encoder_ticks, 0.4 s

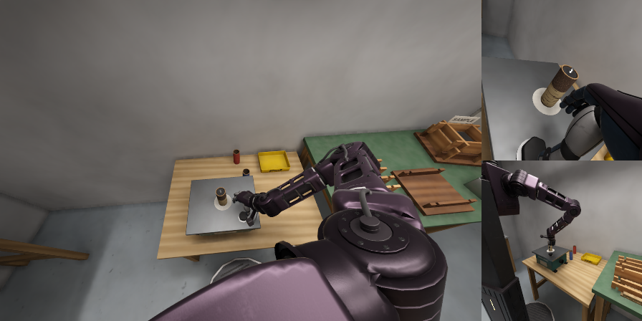R joints 52 55 -116 114 -15 -43 106, 345 -140 257, -1 16 -99, 96 28 3, 66, tips 13 0 104, 17 79 106, 3 78 105, -11 79 102, -23 78 91. Torso joints 920. Base. Head -25 53. Camera 117 -34 933, 54 -25 -80, -42 -91 0
2636,2673,729,3350,1876,1561,3252,66,13,0,104,17,79,106,3,78,105,-11,79,102,-23,78,91,920,0,0,2048,1765,2654

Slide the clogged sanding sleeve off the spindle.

2635,2701,825,3341,1927,1624,3376,66,13,0,104,17,79,105,3,78,105,-11,79,102,-23,80,90,920,0,0,2048,1766,2653
